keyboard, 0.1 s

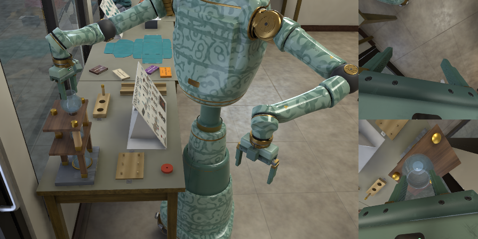R -404 666 1100, 0 100 -1, -43 -1 -90, 49. L 266 762 795, 0 100 0, 74 0 -67, 110. Base. Camera 1051, 2 58 82, 100 -3 0

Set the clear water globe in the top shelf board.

R> f3 x10
